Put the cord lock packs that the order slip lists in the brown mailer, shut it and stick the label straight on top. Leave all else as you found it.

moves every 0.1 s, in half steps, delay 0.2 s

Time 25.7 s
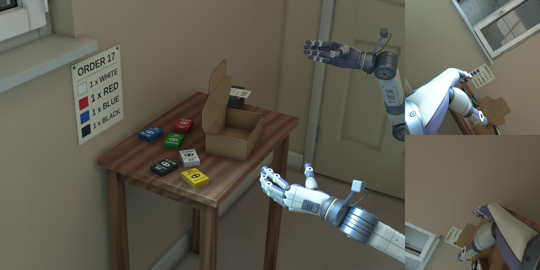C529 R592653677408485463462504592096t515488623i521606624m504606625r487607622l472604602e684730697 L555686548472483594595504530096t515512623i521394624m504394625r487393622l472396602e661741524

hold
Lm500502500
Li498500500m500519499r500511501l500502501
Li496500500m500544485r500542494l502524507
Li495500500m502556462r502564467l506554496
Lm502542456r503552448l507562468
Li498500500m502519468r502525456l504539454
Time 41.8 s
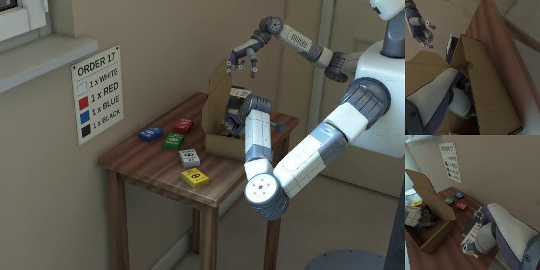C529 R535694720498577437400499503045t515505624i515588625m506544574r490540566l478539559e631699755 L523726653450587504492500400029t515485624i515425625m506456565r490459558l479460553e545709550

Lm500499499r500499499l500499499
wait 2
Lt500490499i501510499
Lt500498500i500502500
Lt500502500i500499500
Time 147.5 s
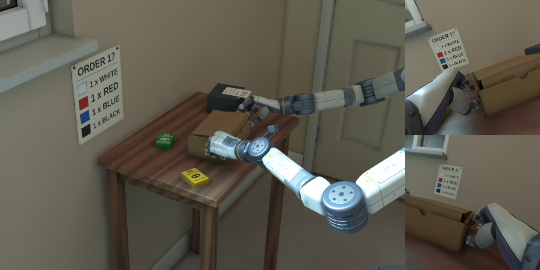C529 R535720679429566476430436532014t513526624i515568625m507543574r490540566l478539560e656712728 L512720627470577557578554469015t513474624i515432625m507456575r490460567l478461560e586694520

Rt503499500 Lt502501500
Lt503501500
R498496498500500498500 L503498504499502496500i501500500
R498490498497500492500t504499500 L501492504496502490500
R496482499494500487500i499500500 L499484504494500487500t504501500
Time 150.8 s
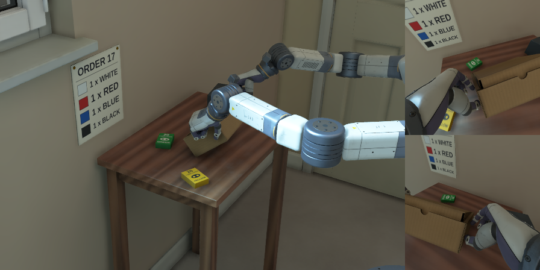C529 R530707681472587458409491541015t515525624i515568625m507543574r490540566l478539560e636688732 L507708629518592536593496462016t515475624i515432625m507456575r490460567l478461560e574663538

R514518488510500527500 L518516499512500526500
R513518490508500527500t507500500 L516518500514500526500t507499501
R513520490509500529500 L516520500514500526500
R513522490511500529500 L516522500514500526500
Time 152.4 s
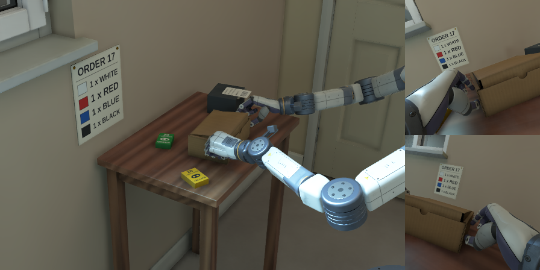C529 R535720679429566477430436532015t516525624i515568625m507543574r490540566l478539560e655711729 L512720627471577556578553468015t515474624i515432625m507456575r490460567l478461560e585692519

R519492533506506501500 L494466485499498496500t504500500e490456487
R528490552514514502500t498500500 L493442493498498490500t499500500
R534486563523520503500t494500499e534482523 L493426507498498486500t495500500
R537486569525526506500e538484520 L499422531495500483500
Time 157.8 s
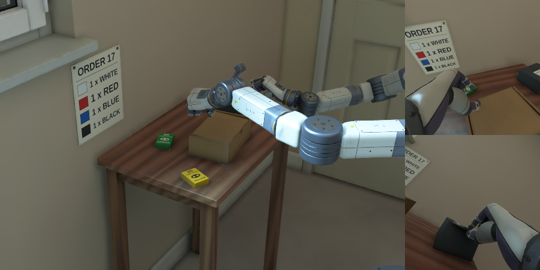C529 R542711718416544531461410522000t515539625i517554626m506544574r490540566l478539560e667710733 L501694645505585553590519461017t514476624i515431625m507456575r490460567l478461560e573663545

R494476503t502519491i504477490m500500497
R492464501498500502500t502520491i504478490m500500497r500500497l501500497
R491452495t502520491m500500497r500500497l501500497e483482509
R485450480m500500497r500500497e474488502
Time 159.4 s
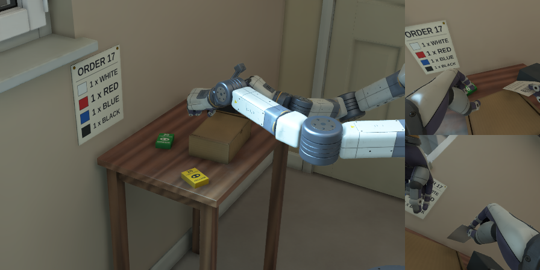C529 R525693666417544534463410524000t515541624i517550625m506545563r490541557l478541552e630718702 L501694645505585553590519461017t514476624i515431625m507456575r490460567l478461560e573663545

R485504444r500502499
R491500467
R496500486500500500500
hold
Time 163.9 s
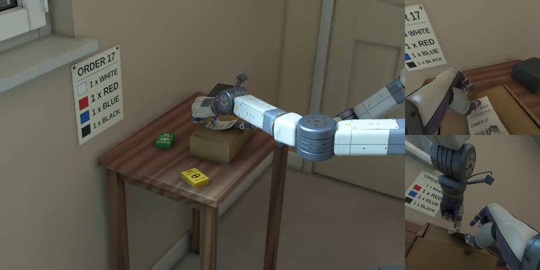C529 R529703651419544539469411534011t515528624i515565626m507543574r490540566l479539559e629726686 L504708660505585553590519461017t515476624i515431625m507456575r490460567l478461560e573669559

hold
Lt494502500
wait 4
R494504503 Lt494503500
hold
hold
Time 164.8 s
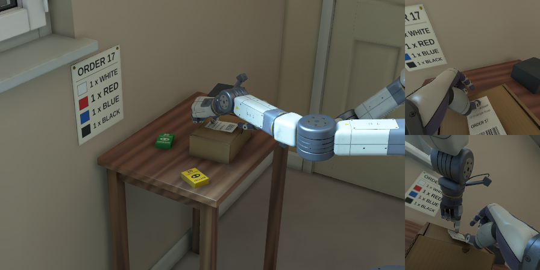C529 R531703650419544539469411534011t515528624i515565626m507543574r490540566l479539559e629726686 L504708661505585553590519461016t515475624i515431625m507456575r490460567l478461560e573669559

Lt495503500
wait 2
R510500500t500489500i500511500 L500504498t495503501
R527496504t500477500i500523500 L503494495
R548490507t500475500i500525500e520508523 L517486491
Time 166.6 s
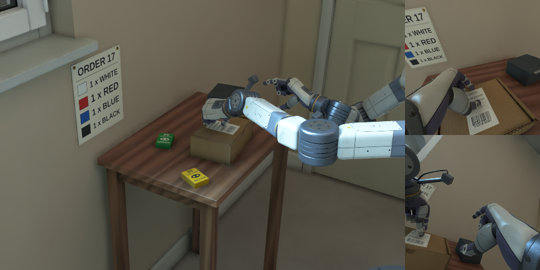C529 R556690666419544538468412534051t515501625i515592626m507543574r490540566l479539559e642727704 L514707656505585552590519461018t515476625i515431625m507456575r490460567l478461560e572666548

L526514488t500499500
L515524494
L506524497
L502514500
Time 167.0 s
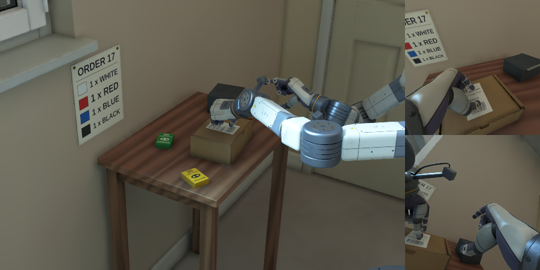C529 R556690666419544539469411534051t515501625i515592626m507543574r490540566l479539559e642727704 L519708654505585552590519461017t515476624i515431625m507456575r490460567l478461560e573666543

L500506500t499501500
L498490502
L498474502t498504500
L500464502t499502500
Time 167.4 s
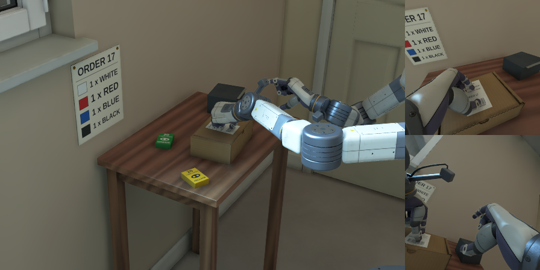C529 R556690666419544539469411534051t515501625i515592626m507543574r490540566l479539559e642727704 L520709653505585552590519461016t516474624i515431625m507456575r490460567l478461560e573666543

L502468500
L500482500
Lt500499500
hold
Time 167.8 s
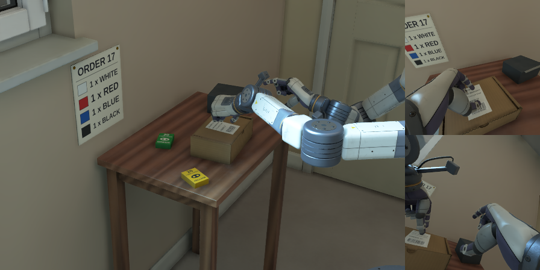C529 R556690666419544539469411534051t515501625i515592626m507543574r490540566l479539559e642727704 L520703654505585552590519461018t515476624i515431625m507456575r490460567l478461560e573663543

hold
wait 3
R502500500
hold
hold
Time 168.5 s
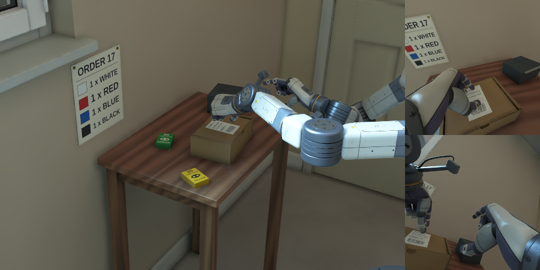C529 R556690666419544539469411534051t515501625i515592626m507543574r490540566l479539559e642727704 L520703654505585552590519461017t515476624i515431625m507456575r490460567l478461560e573663543

hold
L499486482t500512500i500488500
L498472462t500515500i500485500
L494452436
L494442420e516466435
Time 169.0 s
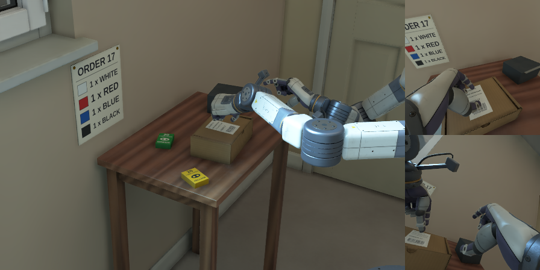C529 R556690666419544538469412534051t515501625i515592626m507543574r490540566l479539559e642727704 L519700650505585552590519461030t515484624i515422626m507456575r490460567l478461560e574662539

L492434412
L493438414
L495448430
L496462448
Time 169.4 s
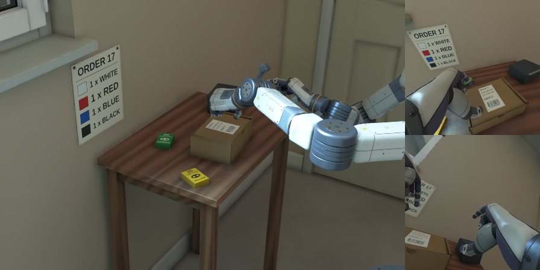C529 R557690666419544538469411534051t515501625i515592626m507543574r490540566l479539559e642727704 L518688633505585552590519461039t515491624i515416625m507456575r490460567l478461560e578656525

L498480474
L499494492
hold
hold
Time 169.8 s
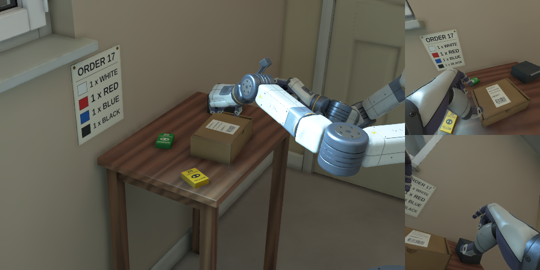C529 R557690666419544539469411534051t515501625i515592626m507543574r490540566l479539559e642727704 L518682626505585552590519461039t515491624i515416625m507456575r490460567l478461560e580655520

hold
hold
hold
hold
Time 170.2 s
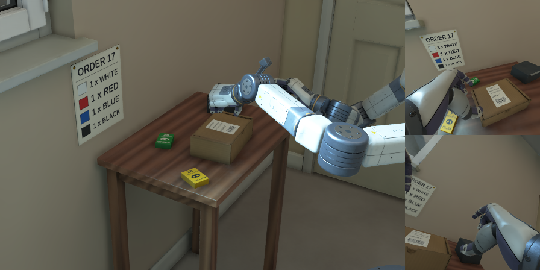C529 R557690666419544539469411534051t515501625i515592626m507543574r490540566l479539559e642727704 L517682626505585552590519461039t515491624i515416625m507456575r490460567l478461560e580655520

hold
hold
hold
hold
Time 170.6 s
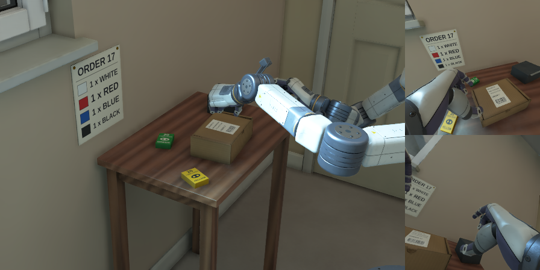C529 R557690666419544539469411534051t515501625i515592626m507543574r490540566l479539559e642727704 L517682626505585552590519461039t515491624i515416625m507456575r490460567l478461560e580655520

done
